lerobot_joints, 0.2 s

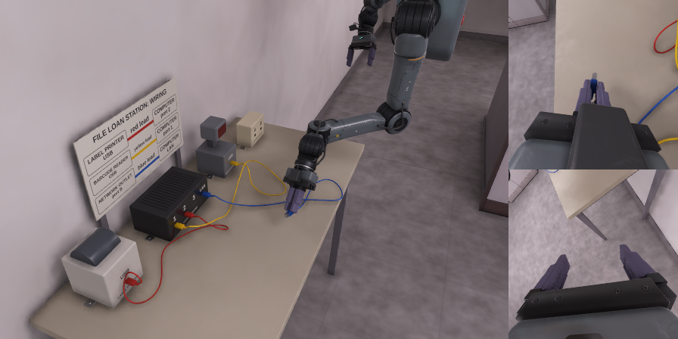R joints 33 92 -60 132 -48 17 -121, 269 -265 1007, -5 62 -78, 92 -27 -27, 94. L joints -3 -9 41 101 51 -40 -25, 260 631 852, 2 74 -67, 94 -24 -23, 12. Torso joints 510. Base. Camera -46 1593 1708, 34 -74 -58, -91 -41 0
{"right_j1.pos": 33.5, "right_j2.pos": 92.3, "right_j3.pos": -59.9, "right_j4.pos": 132.2, "right_j5.pos": -48.2, "right_j6.pos": 16.6, "right_j7.pos": -121.2, "right_grip.pos": 100, "left_j1.pos": -3.0, "left_j2.pos": -9.4, "left_j3.pos": 41.1, "left_j4.pos": 101.0, "left_j5.pos": 50.9, "left_j6.pos": -40.1, "left_j7.pos": -25.2, "left_grip.pos": 13, "t1.pos": 509.9, "forward.pos": 0.0, "left.pos": 0.0, "turn_left.pos": 0.0}

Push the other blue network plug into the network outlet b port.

{"right_j1.pos": 33.5, "right_j2.pos": 92.3, "right_j3.pos": -59.9, "right_j4.pos": 132.3, "right_j5.pos": -48.2, "right_j6.pos": 16.6, "right_j7.pos": -121.2, "right_grip.pos": 100, "left_j1.pos": -4.6, "left_j2.pos": -9.1, "left_j3.pos": 36.7, "left_j4.pos": 101.3, "left_j5.pos": 55.4, "left_j6.pos": -36.0, "left_j7.pos": -32.9, "left_grip.pos": 0, "t1.pos": 509.9, "forward.pos": 0.0, "left.pos": 0.0, "turn_left.pos": 0.0}
